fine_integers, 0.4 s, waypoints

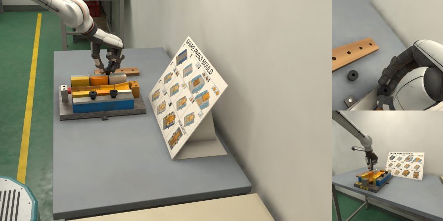R 665 34 107, 3 1 -100, 90 43 3, 19, tips 21 46 176, 34 86 178, 9 86 178, -15 60 80, -31 59 73. Base. Camera 516 -1344 750, 25 82 -52, 97 -25 6
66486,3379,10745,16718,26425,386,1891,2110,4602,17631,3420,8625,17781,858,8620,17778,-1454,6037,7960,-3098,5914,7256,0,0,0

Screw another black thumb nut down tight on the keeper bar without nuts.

66436,3369,10638,19890,24108,302,426,2104,5725,17228,3266,7902,17565,870,7981,17540,-1478,6017,7972,-3009,5887,7311,12,-2,-4
